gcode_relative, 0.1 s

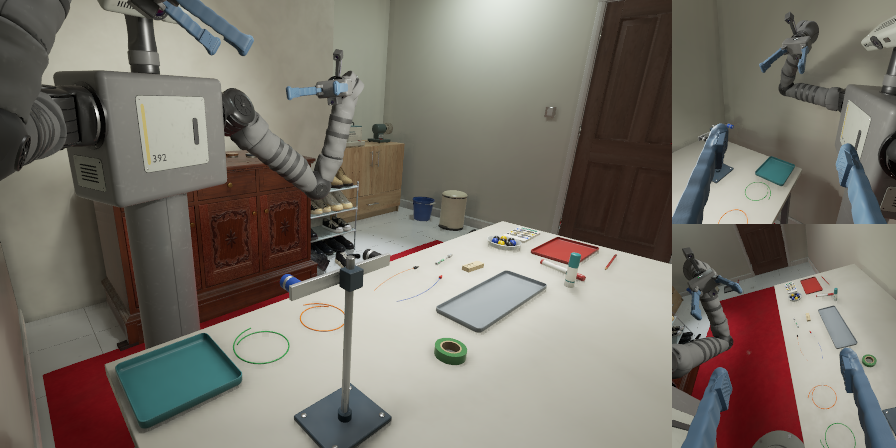R 340 -59 567, 29 79 -54, 92 -38 -7, 124. L 286 294 500, 11 -99 -7, -99 -10 -10, 124. Camera 879 -602 481, -47 83 -31, 86 50 2

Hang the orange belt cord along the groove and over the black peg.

T1 G91 G1 X5.3 Y3.0 Z-2.1 A0.3 B-0.4 C0.5 S124.0
